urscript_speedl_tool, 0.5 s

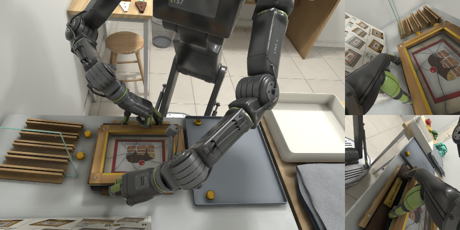R -51 616 491, 3 98 -19, 99 0 13, 96, tips 18 -11 123, 24 106 124, 8 107 125, -10 40 66, -21 39 60. L -41 614 274, -2 98 21, 99 -1 13, 96, tips 12 12 122, 22 -106 124, 6 -107 125, -10 -40 66, -21 -39 59. Base. Camera 1452, 7 75 66, 100 -9 0

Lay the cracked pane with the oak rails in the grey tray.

speedl(in_tool([-0.015, 0.000, -0.047, 0.00, 0.00, 0.00]), a=5) # right
rq_move(0) # right
set_thumb([-0.006, -0.001, -0.002]) # right
set_index([0.000, 0.000, 0.000]) # right
set_middle([-0.005, -0.002, -0.002]) # right
set_ring([0.000, 0.000, 0.000]) # right
set_little([0.000, 0.000, 0.000]) # right
speedl(in_tool([0.016, 0.002, -0.046, 0.00, 0.00, 0.00]), a=5) # left
rq_move(0) # left
set_thumb([0.010, -0.006, 0.001]) # left
set_index([0.003, 0.005, 0.001]) # left
set_middle([0.000, 0.000, 0.000]) # left
set_ring([0.000, 0.000, 0.000]) # left
set_little([0.000, 0.000, 0.000]) # left
set_base([0.000, 0.000, 0.000])
